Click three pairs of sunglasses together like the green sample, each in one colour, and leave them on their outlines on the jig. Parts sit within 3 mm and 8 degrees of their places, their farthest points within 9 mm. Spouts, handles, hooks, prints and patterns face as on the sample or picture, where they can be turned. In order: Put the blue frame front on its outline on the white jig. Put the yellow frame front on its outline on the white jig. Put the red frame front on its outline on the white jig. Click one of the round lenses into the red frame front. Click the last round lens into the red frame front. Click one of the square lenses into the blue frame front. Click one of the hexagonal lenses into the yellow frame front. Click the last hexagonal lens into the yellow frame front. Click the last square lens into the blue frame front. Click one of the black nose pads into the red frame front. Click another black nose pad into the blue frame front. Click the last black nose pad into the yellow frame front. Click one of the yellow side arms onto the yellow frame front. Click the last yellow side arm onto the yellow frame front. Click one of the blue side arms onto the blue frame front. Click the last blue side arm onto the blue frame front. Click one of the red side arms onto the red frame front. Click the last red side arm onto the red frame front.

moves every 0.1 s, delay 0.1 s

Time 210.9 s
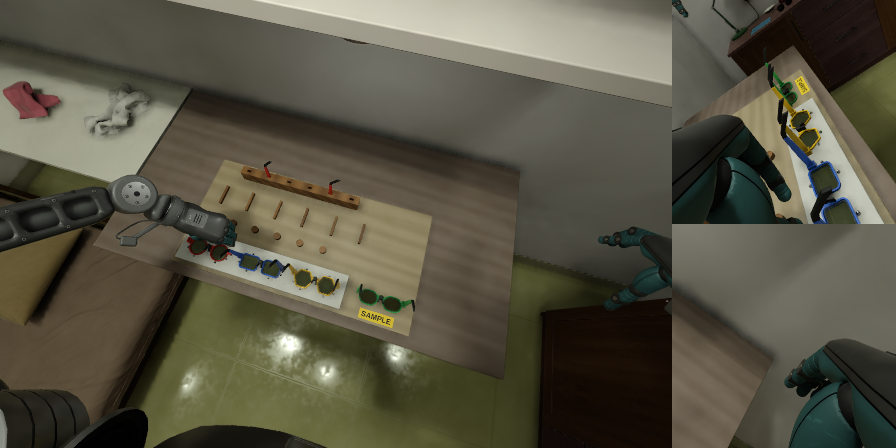C569 R618619277500600501530499596096t515488623i521606624m504606625r487607622e626563163 L430663303503600500401503516008t515469624i515436626m506457574r490460566e354570253 E517569

L497493497500493503500
hold
hold
L500500500
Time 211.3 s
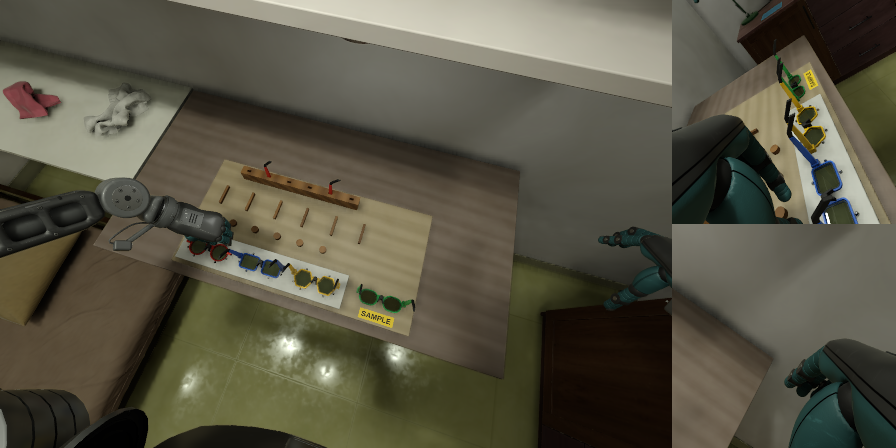C569 R618619277500600500530499596096t515488623i521606624m504606625r487607622e626563163 L429661302500600500401500510008t515469624i515436626m506457574r490460566e353569250 E517569

hold
L500500497t500495500i501506500
L499501492
L498502488499500500500t500495500i501506500e498502489
L498502486t500496500i500506500
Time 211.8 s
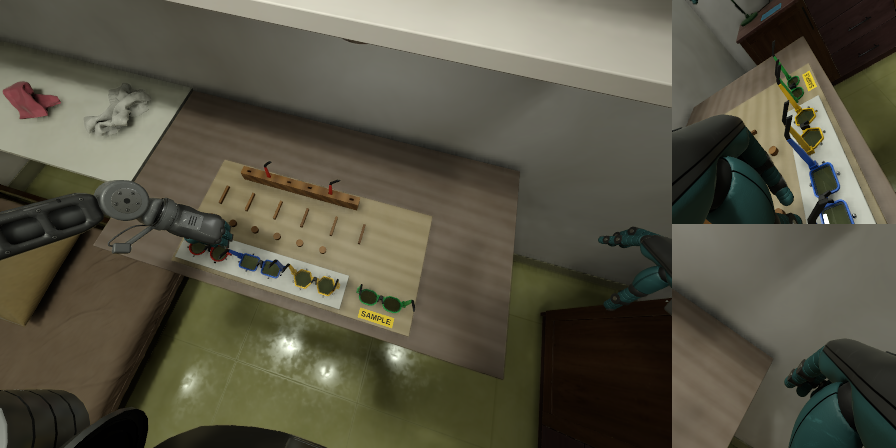C569 R618619277500600501530499596096t515488623i521606624m504606625r487607622e626563163 L429661300500600500401500510001t515465624i516442626m506457574r490460566e352569249 E517569

L498502488t500496500i500506500
L498502487t500496500i501506499
L498503490t500496500
L499504494
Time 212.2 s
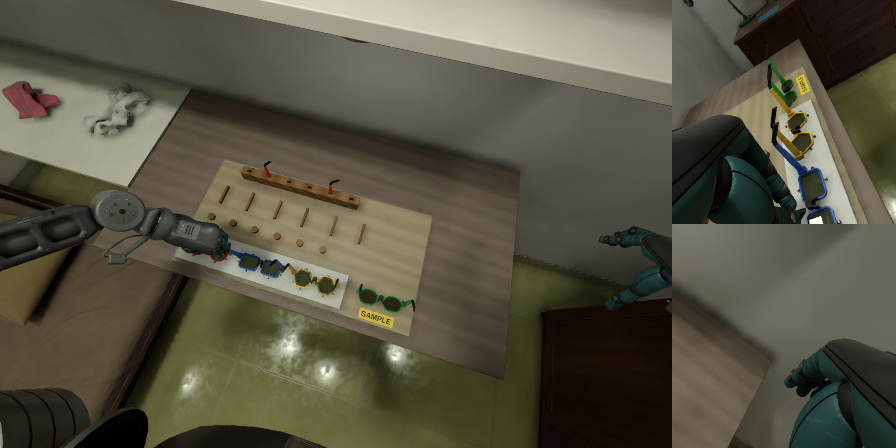C569 R618619277500600500530500596096t515488623i521606624m504606625r487607622e626563163 L428662294500600499400500510000t515461625i517448626m506457574r490460566e351569244 E517569

L500504498t500495498i501506498m500500499
L500505500m500500497r500499498
L500504502r500500497
L500502504t501493498i501508497m500500497r500500497
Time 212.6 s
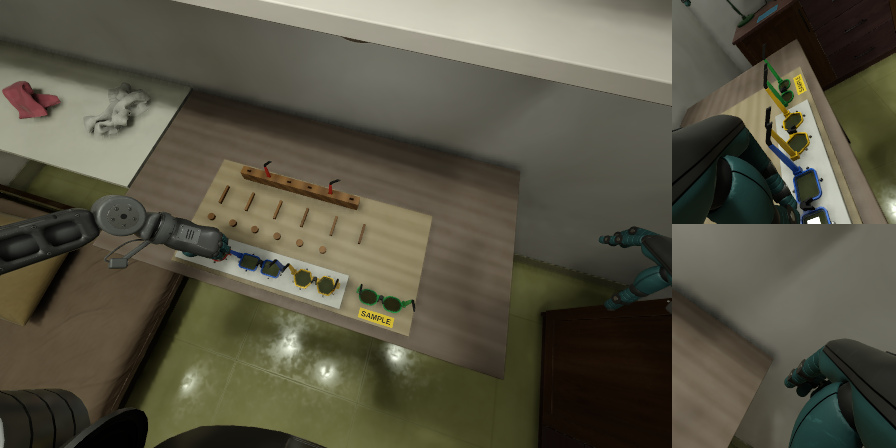C569 R618619277500600500530499596096t515488623i521606624m504606625r487607622e626563163 L428663294500600499401500510000t515460624i517450625m506457572r490459564e351569245 E517569

L500501506m500500497r500500498
L501501507r500499498
L501502508
L501502507m500500499
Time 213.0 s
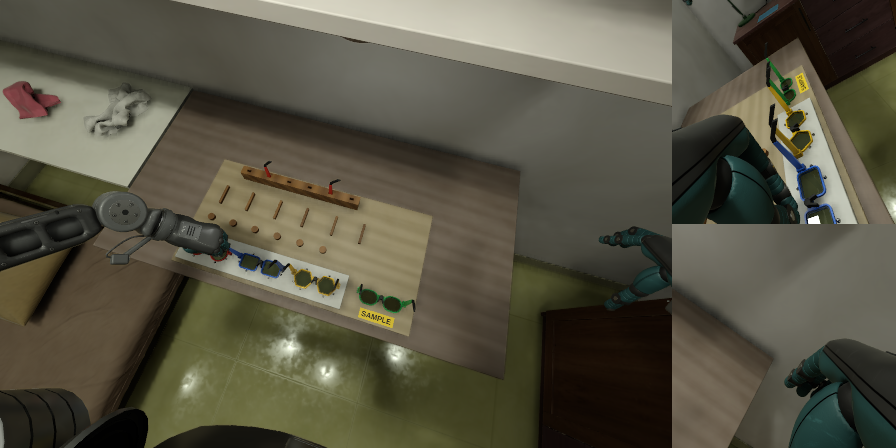C569 R618619277500600501530499596096t515488623i521606624m504606625r487607622e626563163 L428663296500600499401500510000t515460624i517451625m506457569r490459561e352569246 E517569

L500503505
L500505502
L499507501
L499508500
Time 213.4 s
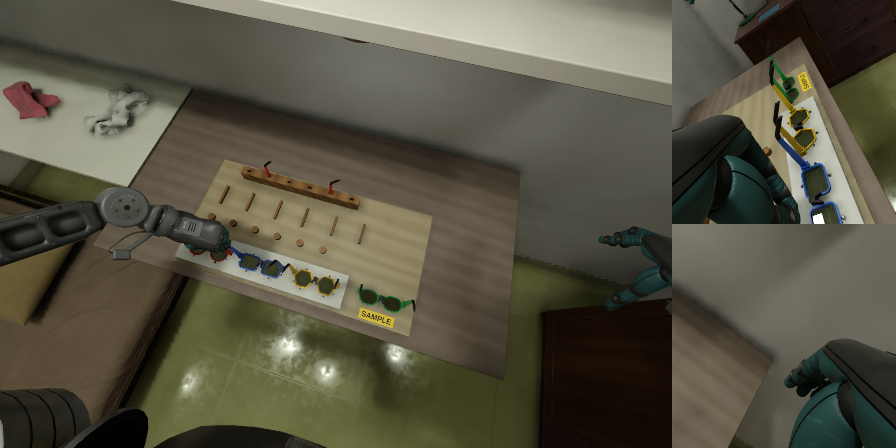C569 R618619277500600501530499596096t515488623i521606624m504606625r487607622e626563163 L428663298501600499401501510000t515461624i517451625m506457568r490459561e352569248 E517569

L499509500
hold
hold
L500504500t501493498i501504499
L501500500t500497499i500498501m500500502r500501502
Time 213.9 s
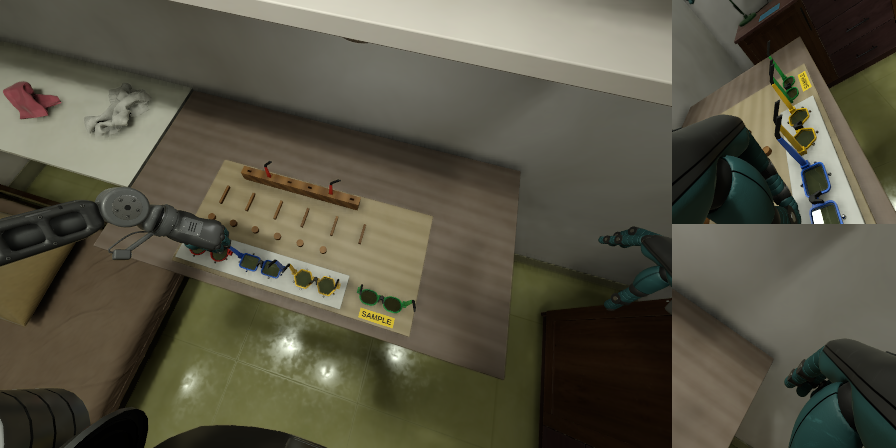C569 R618619277500600501530499596096t515488623i521606624m504606625r487607622e626563163 L428663298500600499401500510000t515461625i517452624m506457568r490459561e352569248 E517569

Lt500504499i499490501m500500505r500501504
Lt500506500i498485502m500500505r500501505
Li498487500
L500500500
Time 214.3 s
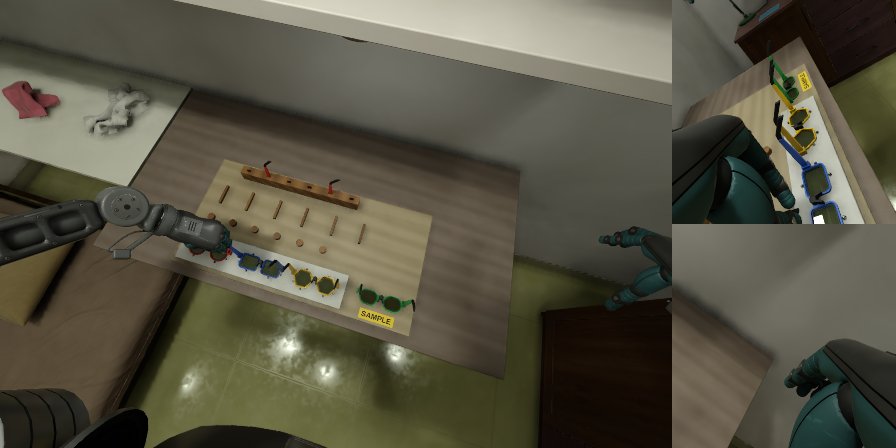C569 R618619277500600500530500596096t515488623i521606624m504606625r487607622e626563163 L428663298500600499401500510003t515466624i516439626m506457574r490460566e352569248 E517569

Li500499499m500500501
L500498500t500503500i500498500
L500490501500498500500t500503500
L501482504500496500500
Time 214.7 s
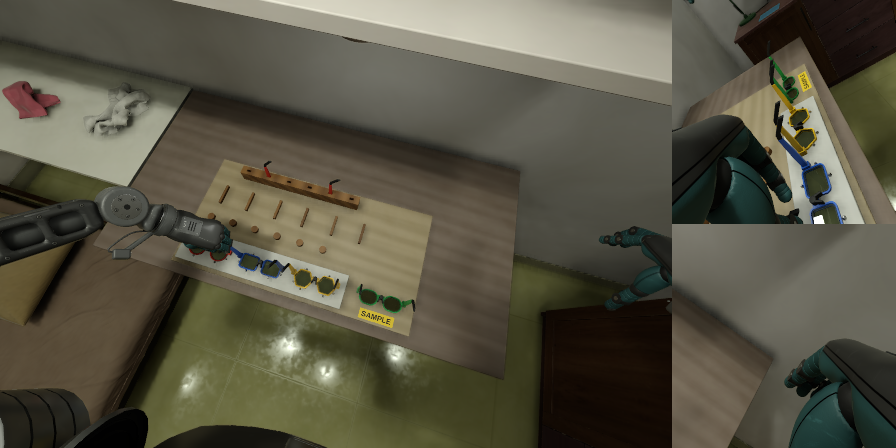C569 R618619277500600501530499596096t515488623i521606624m504606625r487607622e626563163 L428662298500600499400500509007t515469625i516437625m506456575r490460566e352569247 E517569

L504482515500490499500
L507487528500483498500
L511494542501475498500
L513498550501471498500
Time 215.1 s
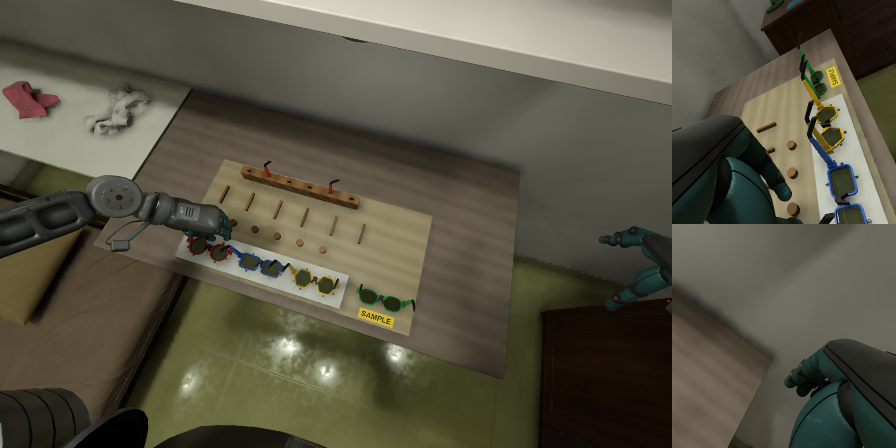C569 R618619277500600500530499596096t515488623i521606624m504606625r487607622e626563163 L431656308502600500401502488008t515470625i516436625m506456575r490460566e352569249 E517569

L514502555501468498500
L514504556502468498500
L514506552502470499500
L513506547502472499500e514502532
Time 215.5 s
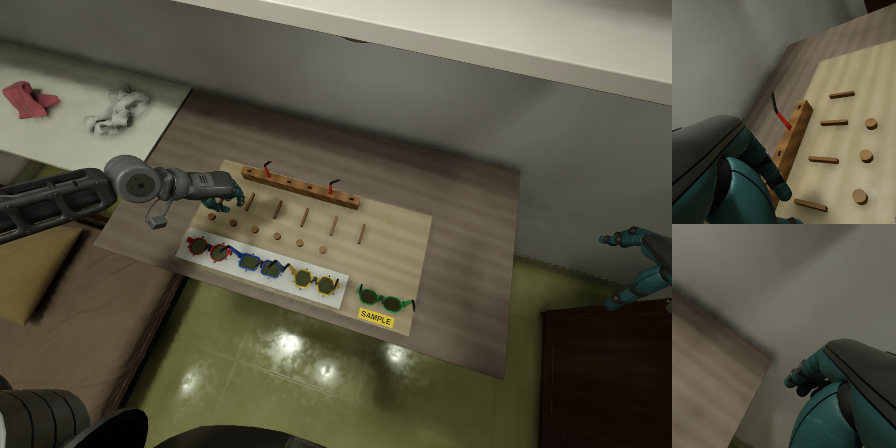C569 R618619277500600500530499596096t515488623i521606624m504606625r487607622e626563163 L436658329503600502415504448008t515470625i516436625m506456575r490460566e357570261 E517569

L512506545502473499500e516502531
L512506545503474499500e518507530
L513508545503473500500e520513530
L514509547503472500500e524519531
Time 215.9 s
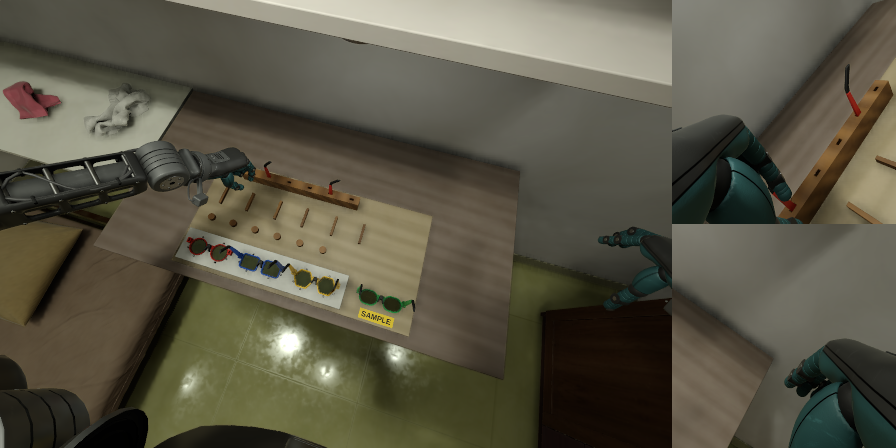C569 R618619277500600500530500596096t515488623i521606624m504606625r487607622e626563163 L441660345503600505435506424008t515470625i516436625m506456575r490460566e361572270 E517569

L514509549503471500500e528520532
L512509543503474500500e528518529
L509507534502479500500e524513523
L505505519502488500500e515507514
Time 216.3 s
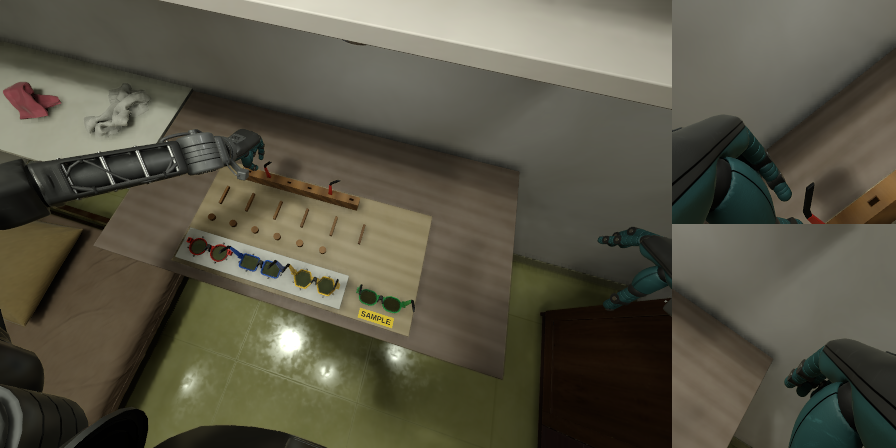C569 R618620277500600500530499596096t515488623i521606624m504606625r487607622e626563163 L446664364501600509470509405008t515470625i516436625m506456575r490460566e374580284 E517569

Le506504505
hold
L499500500500500501500
hold
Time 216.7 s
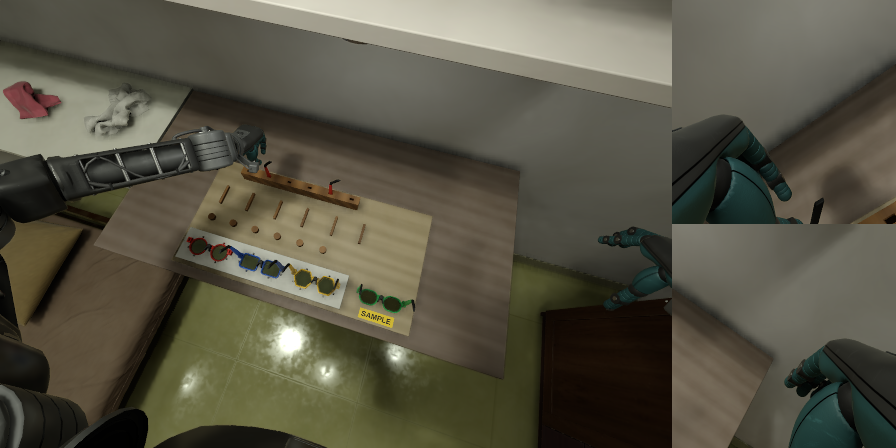C569 R618619277500600500530499596096t515488623i521606624m504606625r487607622e626563163 L446664366500600510474510404008t515470625i516436625m506456575r490460566e375581285 E517569

hold
L500508500
L500515501500501500500
L500522501
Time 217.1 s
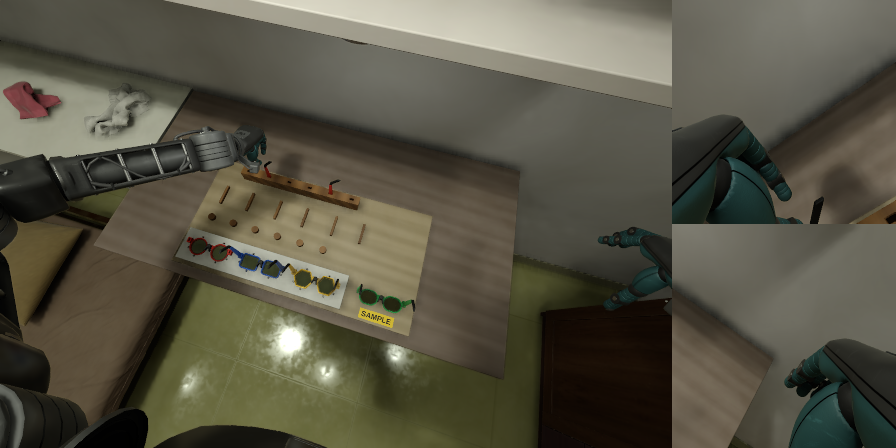C569 R618619277500600500530499596096t515488623i521606624m504606625r487607622e626563163 L446667367500600510473509404008t515470625i516436625m506456575r490460566e376582286 E517569

L500523500
L500522500
L500517500
L500509500
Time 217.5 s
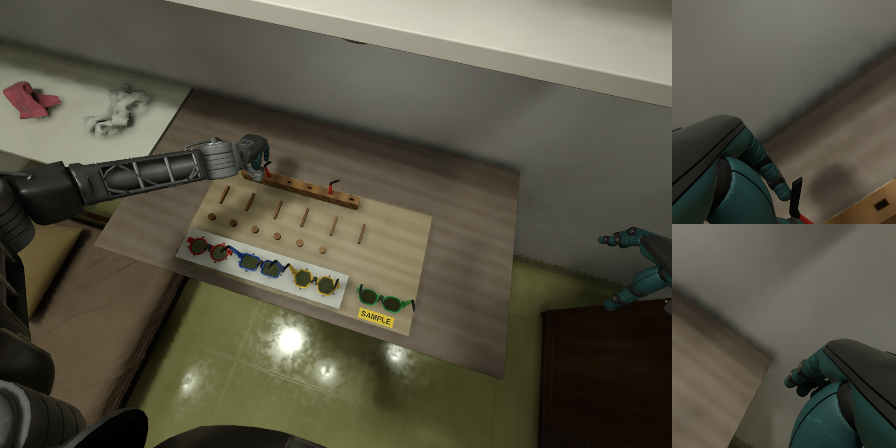C569 R618619277500600500530500596096t515488623i521606624m504606625r487607622e626563163 L446675367500600510473509404008t515470625i516436625m506456575r490460566e378585287 E517569

hold
hold
Lt500494500i500504500
hold
Lt500494500i500504500
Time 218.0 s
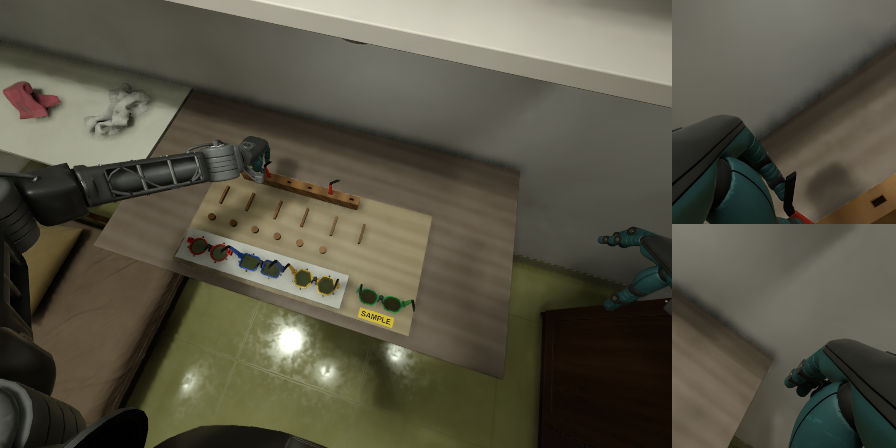C569 R618619277500600500530499596096t515488623i521606624m504606625r487607622e626563163 L446676367500600510473509404005t515467625i516438625m506457575r490460566e379586287 E517569

Lt500495500i500504500
Lt500495500i500504500
Lt500495500i501505500
Lt500495500i501505500
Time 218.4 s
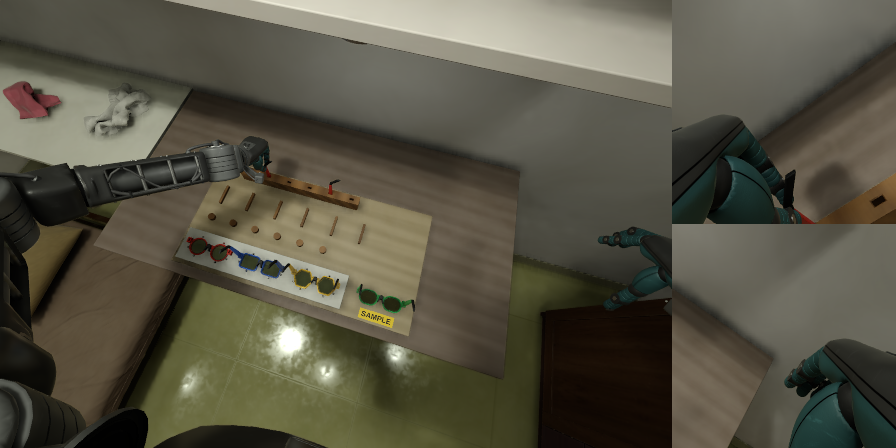C569 R618619277500600500530499596096t515488623i521606624m504606625r487607622e626563163 L446676367500600510473509404000t515461625i516443626m506457575r490460566e379586287 E517569

Lt500496499i500503499m500500499
Lt501492497i501507497m500500497r500500497
L500501500
Lt501491497i502509497m500500497r500500497
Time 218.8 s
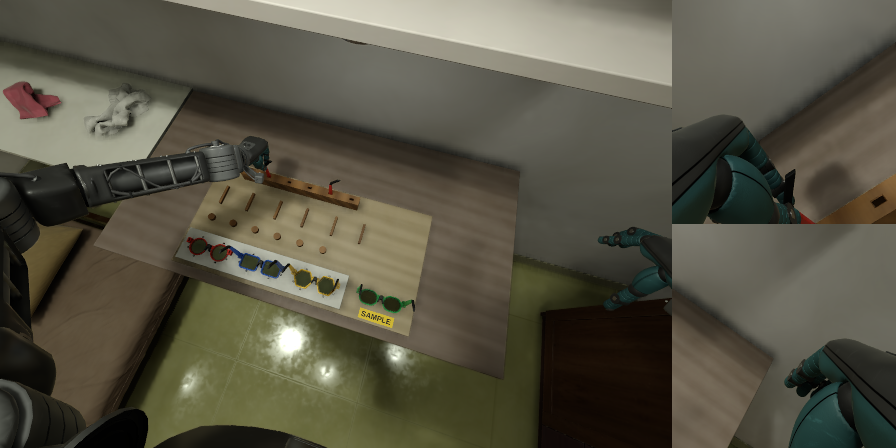C569 R618619277500600500530499596096t515488623i521606624m504606625r487607622e626563163 L446676367500600510473509404000t515459625i516444626m506456573r490460565e379586287 E517569

Lm500500497r500500497
Lm500500497
L500499500m500500497r500500497
L500497500
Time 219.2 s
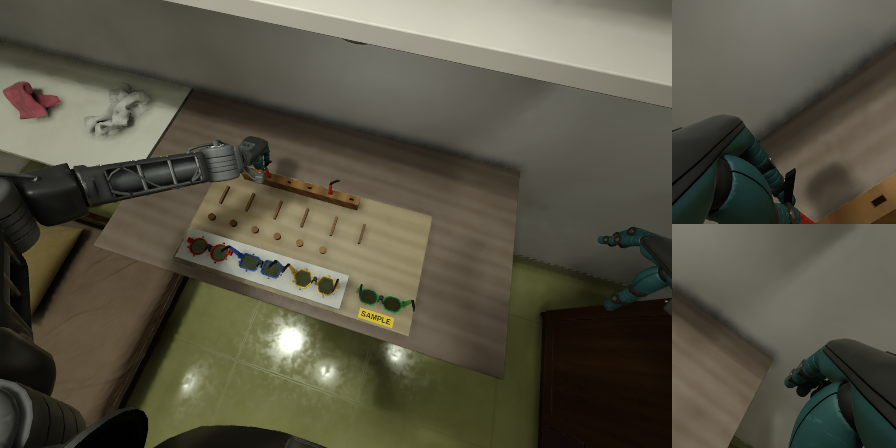C569 R618619277500600500530499596096t515488623i521606624m504606625r487607622e626563163 L446676367500600510473509404000t515459625i517444626m506456568r490460561e379586287 E517569

L500488500m500500497r500499498
L500478500
L500471501
L499473500m500499498r500499499e493485498
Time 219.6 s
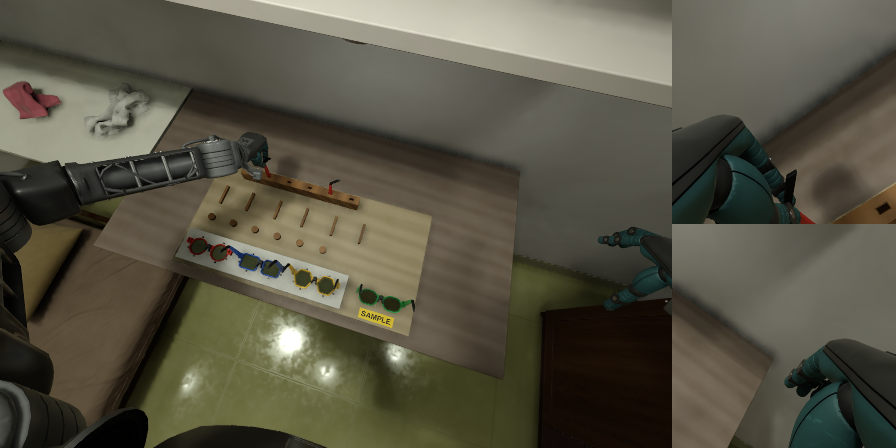C569 R618619277500600500530499596096t515488623i521606624m504606625r487607622e626563163 L446670367500600510473509404000t515459625i517444626m506456566r490459559e377584286 E517569

L500483500e496490499
L500493500
hold
hold
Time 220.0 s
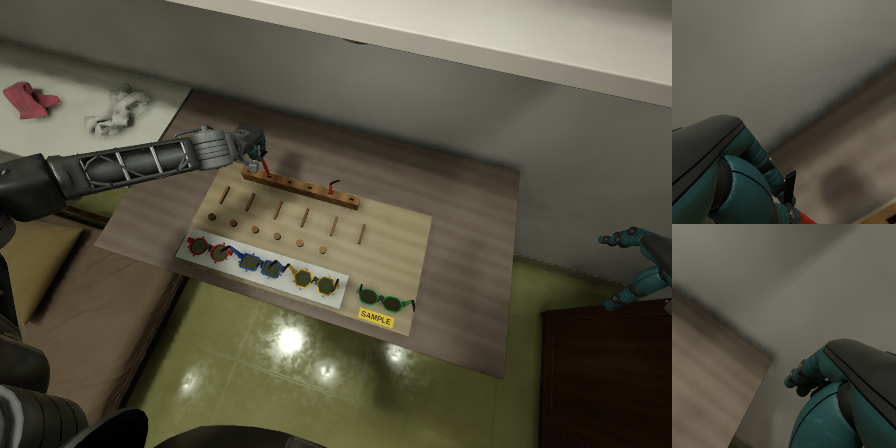C569 R618619277500600501530499596096t515488623i521606624m504606625r487607622e626563163 L446664367500600510473509404000t515459625i517444626m506455564r490458558e376581286 E517569

hold
L494498491500508500500
L488496480500517500500
L481496466500526500500
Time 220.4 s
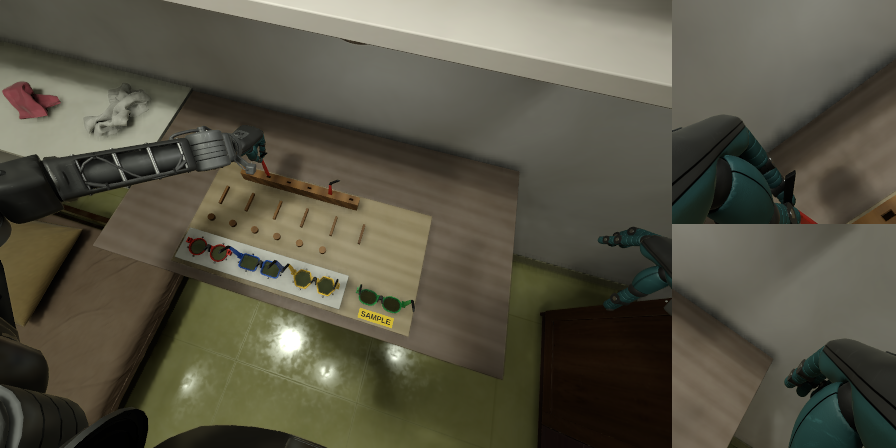C569 R618619277500600501530499596096t515488623i521606624m504606625r487607622e626563163 L444664363501600510463509408000t515459625i517444626m506455564r490458558e372579282 E517569

L480498460500530500500
L483500462500528500500e479482476
L487500469500523499500
L489500475499520499500
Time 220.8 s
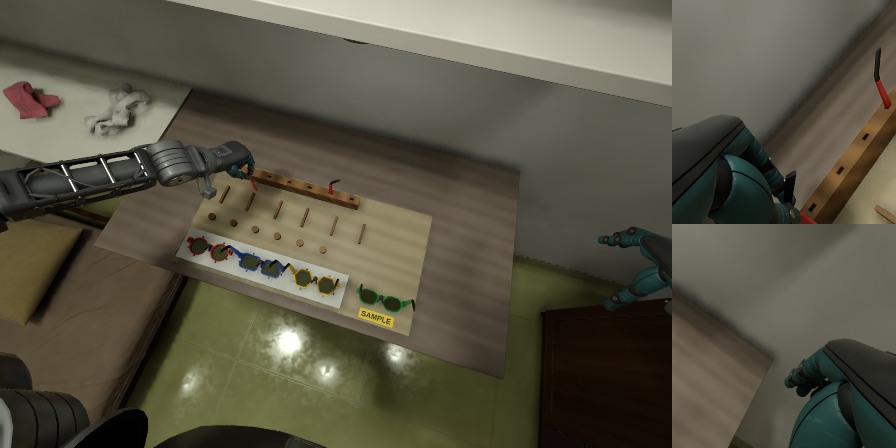C569 R618619277500600501530499596096t515488623i521606624m504606625r487607622e626563163 L438663349504599509432510427000t515459625i517444626m506455564r490458558e363573273 E517569

L489502475499519500500
L489501474500519500500
L490501473500520500500
L490501473499520500500
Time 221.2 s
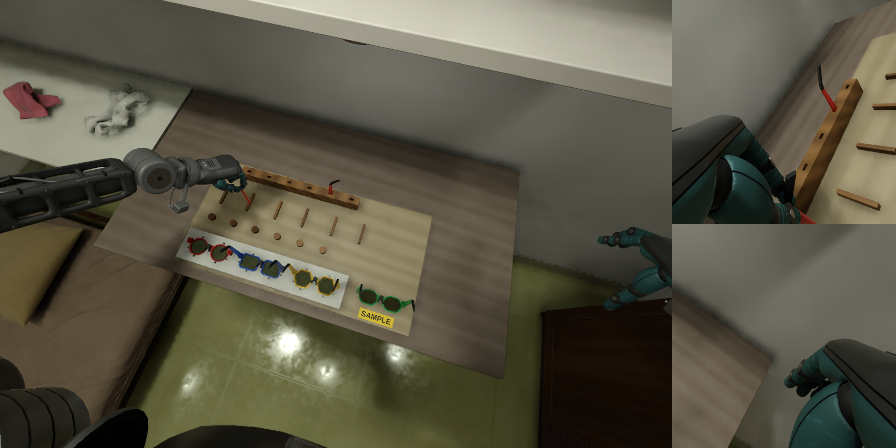C569 R618620277500600500530499596096t515488623i521606624m504606625r487607622e626563163 L434664338507599507416510447000t515459625i517444626m506455564r490458558e359571266 E517569

L488502470499523500500
L485503462499529500500
L482504455500534499500t502491497i500508497r500499499
L482504452500536499500
